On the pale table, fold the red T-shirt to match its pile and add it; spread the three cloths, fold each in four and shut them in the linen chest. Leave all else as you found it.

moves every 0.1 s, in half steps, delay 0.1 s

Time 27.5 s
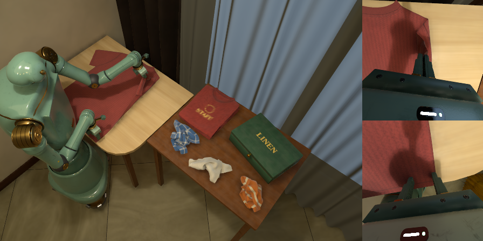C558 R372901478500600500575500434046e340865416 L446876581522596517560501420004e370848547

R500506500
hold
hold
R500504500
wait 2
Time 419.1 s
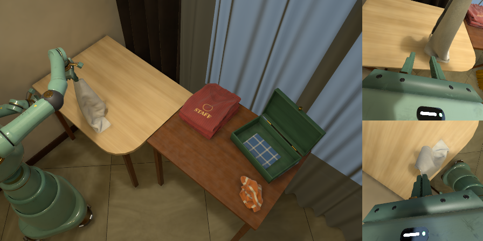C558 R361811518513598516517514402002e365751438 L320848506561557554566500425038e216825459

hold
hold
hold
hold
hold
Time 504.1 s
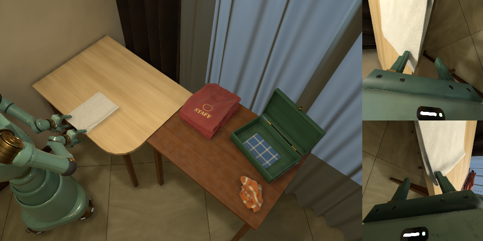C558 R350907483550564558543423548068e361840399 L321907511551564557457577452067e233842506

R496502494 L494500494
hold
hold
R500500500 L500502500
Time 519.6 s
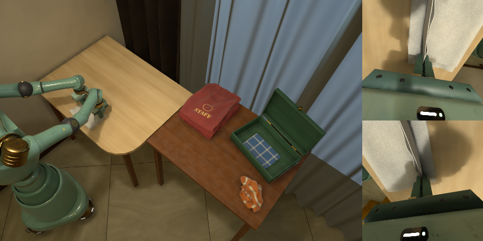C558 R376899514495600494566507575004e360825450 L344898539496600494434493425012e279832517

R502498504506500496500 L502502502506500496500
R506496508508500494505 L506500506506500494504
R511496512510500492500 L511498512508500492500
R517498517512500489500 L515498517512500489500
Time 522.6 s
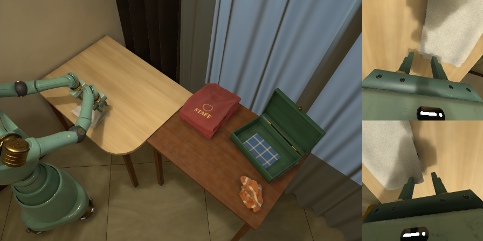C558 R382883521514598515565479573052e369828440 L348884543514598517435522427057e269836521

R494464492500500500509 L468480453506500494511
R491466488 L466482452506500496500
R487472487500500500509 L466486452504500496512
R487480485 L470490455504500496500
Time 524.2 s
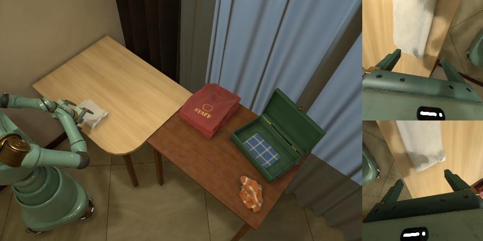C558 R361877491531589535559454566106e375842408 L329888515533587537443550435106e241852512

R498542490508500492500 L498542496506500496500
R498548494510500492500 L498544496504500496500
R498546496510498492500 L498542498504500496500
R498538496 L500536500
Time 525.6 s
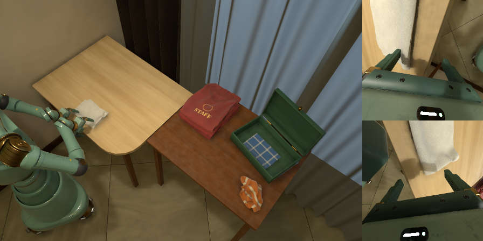C558 R360893489536584541555445563106e373845402 L329906515536584540444554437106e239853511

L494500496
L492500492
L490500490
L490500490502502500500
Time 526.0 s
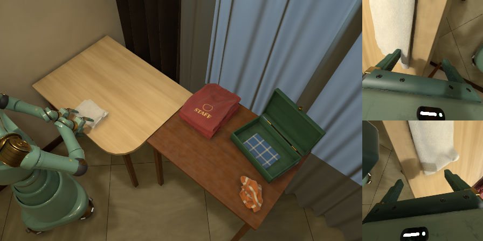C558 R360893489536584541555445563106e373846402 L328906514536584540444554437106e239853511

L490500490
L492500490
hold
L498500496
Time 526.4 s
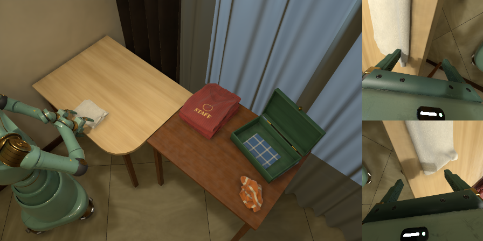C558 R360893489536584541555445563106e373846402 L326906512536584541444555438106e237854511

hold
hold
hold
R498506500 L500492502
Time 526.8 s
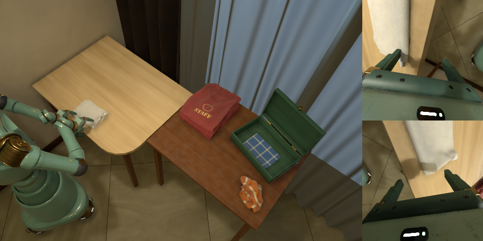C558 R360893489536584541555445563106e373846402 L325906511536584541444555438106e237854510

R498512502 L500486504
R496518502 L502484506
R496522504 L504486508498498498500
R496526506 L507490512
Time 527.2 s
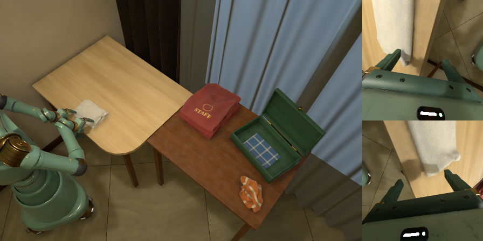C558 R360897489536584541555446563106e372846402 L326903513537584541445555437106e237853511

R496526508 L509496516500500500500
R500526508 L507502514
R502524506 L506504510
R502520504 L504508506
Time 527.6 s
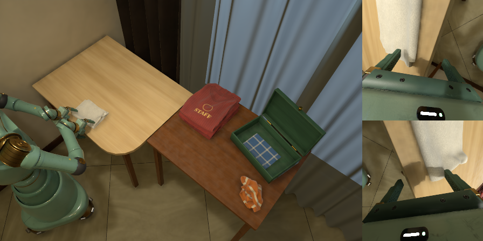C558 R360902491536584541555445563106e371847404 L327903515537584540445555437106e238853512

R502518504 L502512502
R502514502 L500512500
R500508502 L500508500
R500504500 L500504498
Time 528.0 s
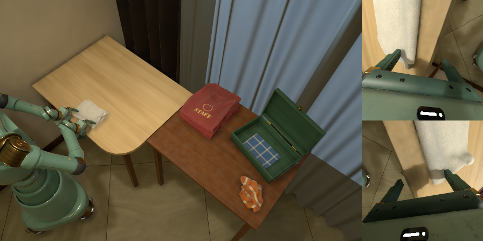C558 R360906492536584541555445563106e370847405 L328905516536584541445555437106e238853512

hold
hold
hold
R500502500 L500502500
R500504500 L500504500
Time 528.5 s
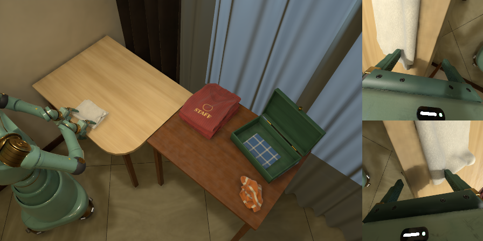C558 R360906492536584541555445563106e370848405 L328906516537584541445555437106e238853512

R498504500 L500506500
R498504500 L500506500
R500506498 L500504498
R500506498 L500504498
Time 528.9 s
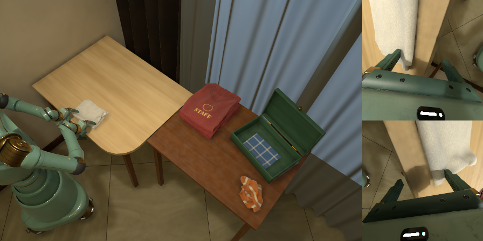C558 R360907492536584541555445563106e369848405 L328907516537584541445555437106e239853512

R500504498500502500500
R500500500
hold
hold
R500500500
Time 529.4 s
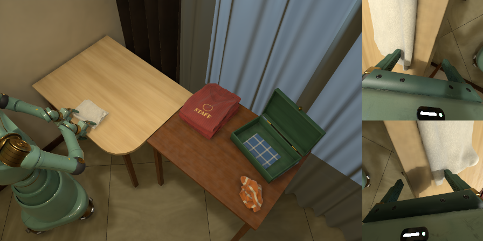C558 R360908492537584541556445562106e369848405 L328908516537584541445555437106e239853512

hold
hold
R500502500 L500502500
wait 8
R500502500
hold
hold
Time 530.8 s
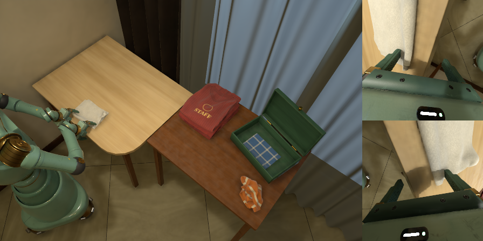C558 R360908492537583541556445562106e369848405 L328908516537584541445555437106e239853512

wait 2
R496502494 L496500496
R492502490 L494500492
R485502483e502498492 L489500488
R481502477 L485500485
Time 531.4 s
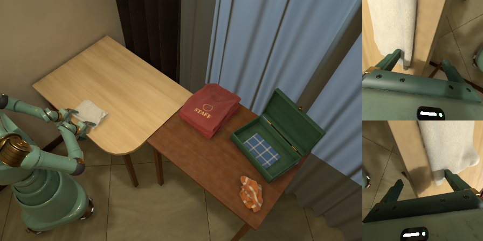C558 R359908490537583541556445562107e369848404 L327908514537584541445555437106e237853511

R479502475 L483500483
R477502477 L483500481
R477502475 L485500481
R479502475 L485500483
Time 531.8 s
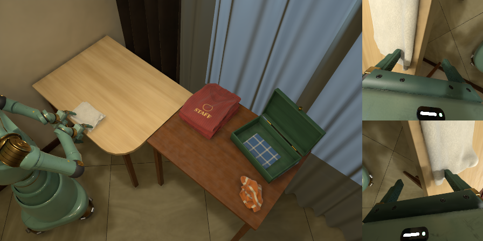C558 R355908486537583541556445562106e368849401 L324908511537584541445555437106e235854510

R479502475 L483500483
R479502475 L483500483
R477502475 L483500483
R479500475 L485500483
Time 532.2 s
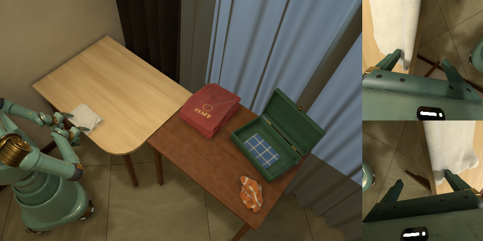C558 R350908481537583541556445562107e367850397 L320908507537584541445555437106e232855508

R483502481 L489500486e494500500
R489502486 L492500490
L496500494
R496500498
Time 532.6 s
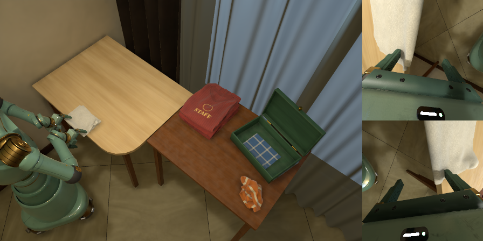C558 R347908477537583541556445562106e365851394 L318908505537584541445555437106e230855508

hold
hold
R504498504504500498492 L504498504504500496493
R508494508510498492476 L508494510510500492476
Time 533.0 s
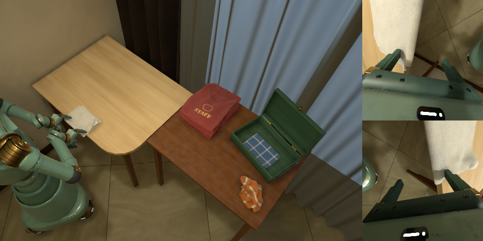C558 R347908477537583542555444561104e365852394 L319907505538583542445556438099e230855507

R515490515515498485500 L513492517517500487500
R517492519519500483486 L517494521521500483487
R519490523523500481500 L521492523523500479500
R519494521523500479489e500500506 L519494521523500479488
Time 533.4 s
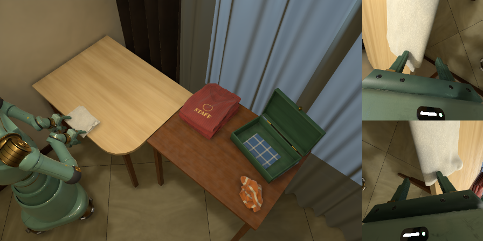C558 R350906481545573551549432554069e365852394 L322906509546573551452569446069e230855507

R519492521521500481500 L519492521519500481500
R517490519515500487487 L517492519515500485487
R511488514510500492500 L511488514510500492500
R504486504506498496486 L504486504506500496487
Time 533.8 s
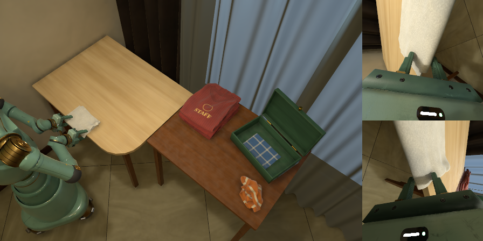C558 R355904485554559560539419544045e365852395 L326904513554558561461581456044e231855507

R498486498 L498486498
R496488494500500500490 L498484496502500498490
R496490492 L496486494500500500488
R494490494500500500490 L496488496500500500490
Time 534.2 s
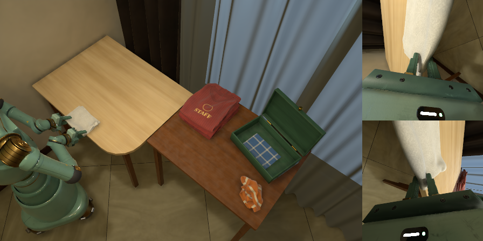C558 R354902485554558561538419543021e365851394 L325901512554558561462582457020e230855507

R494494494500500500490 L494494494500500500490
R494500492500500500493 L494498494500500500493
R496502494500500500493 L494502494500500500495
R498502496500500500495 L496504494
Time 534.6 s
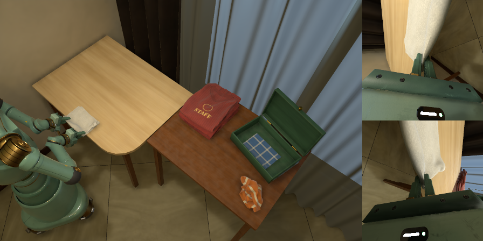C558 R353901483554558561538418543010e365852393 L324900511554557561462582457007e229855507

R498500498500500500495 L498504496500500500500
R500500498500500500495
hold
R500500500
hold
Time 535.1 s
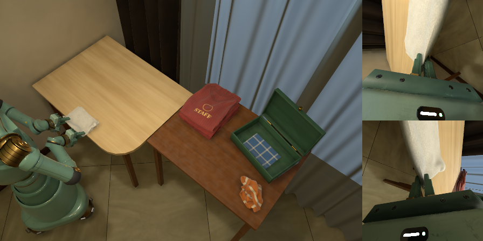C558 R353901483554558562538418543010e365852393 L324901511555557562462582457007e229855506

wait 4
R500494502498500502500 L498496500496500504500
R502486504494500504500 L500488502492500506500
R506474506490502506500 L502478504490500508500e507494514
R510464510488502511500 L504468506488500511500
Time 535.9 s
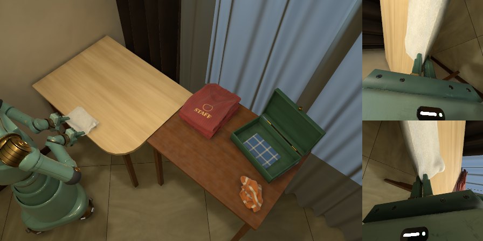C558 R353900484553560561539420545005e365852393 L324899511553560560461580455007e229855507

R513460513486502511500 L508462510487500513500
R513458515486500511500 L511458512487500513500
R515454517485500513490e515488523 L511456514485500515500
R517454517485500515500e515488529 L513456515483500515500
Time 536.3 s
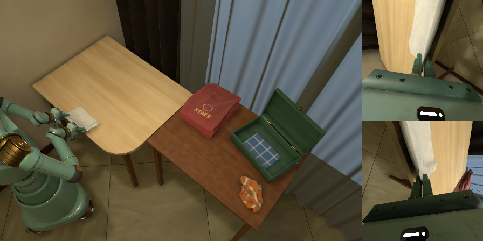C558 R355892486548569554546428552005e367850395 L325892513548569554454572448007e231854509

R517454519483500515500e512488533 L517454519483500515500
R519452523481500517500 L521450523483500517500
R521448525481500517500 L523448525481500517500
R521446523481500517500 L521448525481498517500
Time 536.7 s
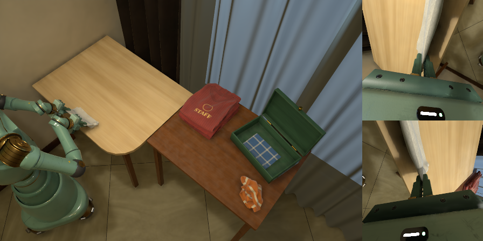C558 R360880491538582543554442561004e371847405 L329880518538582543445557439007e242853510

R519446521483502517500 L519446523483498517500e562490501
R517444517483502515500 L517442519483500515500
R515440515485500513500 L515438517485500513500
R513436513486500511500 L513438513489500513500
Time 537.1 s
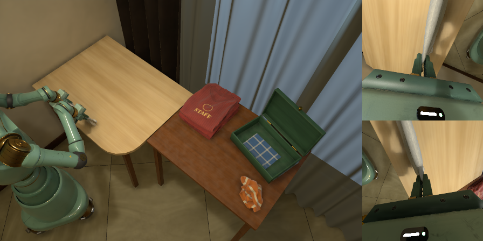C558 R364868496528590532560457567004e372843415 L334868522528591531440542432007e255851510

R511432514486500511500e528450549 L511434512490500510500e559470511
R509430512486500511500e550424546 L511430512488500511500e543442558
R506428510488500511500e562404539 L511428512488500511500e529410601
R506430508488500511500e556404531 L506430510490500510500e517390611
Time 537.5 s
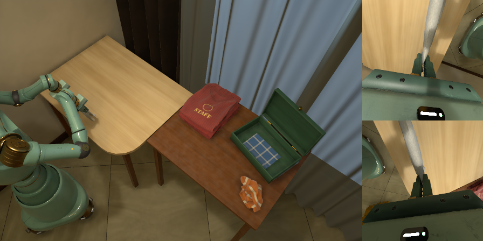C558 R366855498522594525563467570004e377833423 L336856524522595524437532429007e264844514

R504442504490500508500 L500442508492498508500e506400588
R500458500494500506500e523446513 L498458504492498506500e503426554
R500480498496500504500e514468505 L498480500e501462526
hold
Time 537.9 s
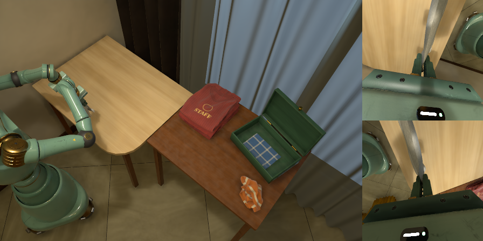C558 R367843499517597519564475572004e386817428 L337843526516597519436524427007e267824532

R500500500 L498500500
hold
hold
hold
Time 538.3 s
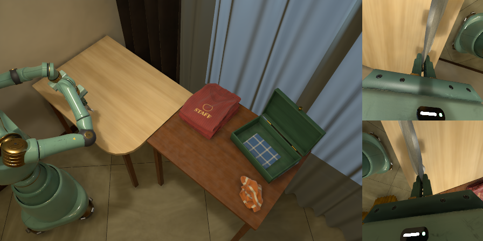C558 R367842499516597518565476572004e387816429 L337842526515597518436523427007e267823533

hold
hold
hold
hold
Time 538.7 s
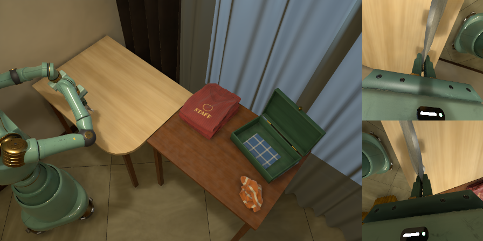C558 R367842499516597518565476572004e387816429 L337842526515597518436523427007e267823533

hold
hold
hold
hold
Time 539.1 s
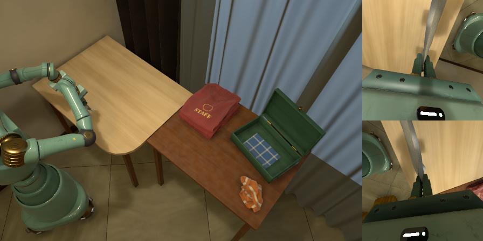C558 R367842499516597518565476572004e387816429 L337843526515597518436523427007e267823533

hold
hold
hold
hold
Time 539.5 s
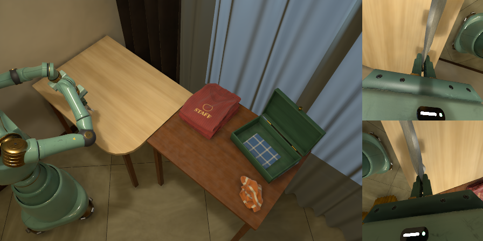C558 R367842499516597518565476572004e387816429 L337843526515597518436523427007e267823533

hold
B501498500
B503492499
B505484498
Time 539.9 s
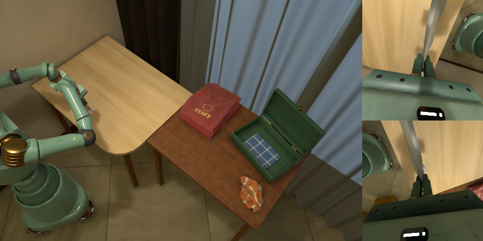C558 R367842499516597518565476572004e388816428 L337842526516597518436523427007e268823533

B508476497
B511469495
B513463494
B515457494
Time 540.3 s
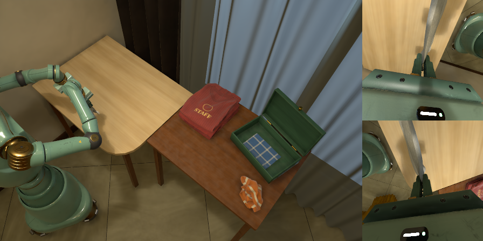C558 R377842494516597518565476572004e397816423 L348842521516597517435523428007e278823529

B518451494
B519446493
B520441492
B521438491
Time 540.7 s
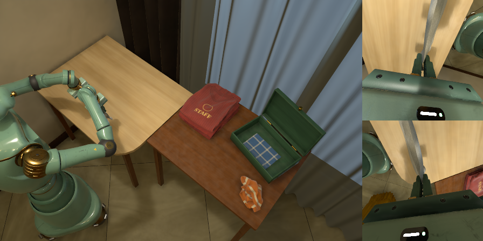C558 R399842484517597517567476571004e417816413 L370843512516597517434523429007e300823521

B523435491
B523434491
B523432490
B523433490
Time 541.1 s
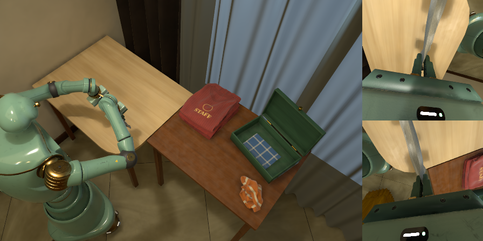C558 R432842467517597517569476568004e451816393 L404843496516597517432523431007e338823505

B523434491
B523436491
B521439492
B520441492
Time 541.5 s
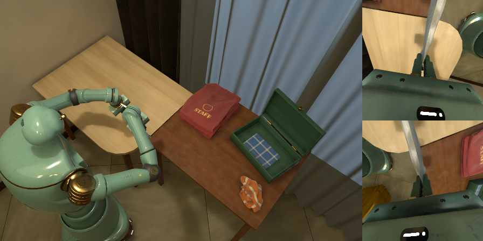C558 R461842451518597516571476566004e477816377 L433843480517597516430523433007e367823492

B519446493
B517452493
B515457494
B513463495
